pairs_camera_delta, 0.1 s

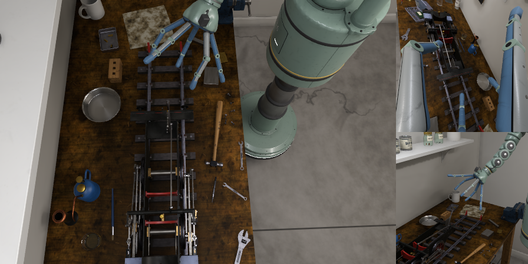R -59 -172 833, -44 80 39, -54 -59 60, 151, tips 0 -82 191, 136 -44 168, 48 66 192, -48 66 192, -139 -45 165. Camera 1986, 1 -33 -94

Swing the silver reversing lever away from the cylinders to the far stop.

position x=+0 y=+0 z=+0 rotation rx=+0.0 ry=-0.1 rz=-0.1 grip=+26 thumb thumb_x=+0 thumb_y=-12 thumb_z=+1 index index_x=+3 index_y=-1 index_z=-3 middle middle_x=+10 middle_y=+13 middle_z=+0 ring ring_x=-10 ring_y=+13 ring_z=+0 little little_x=+0 little_y=+0 little_z=+0
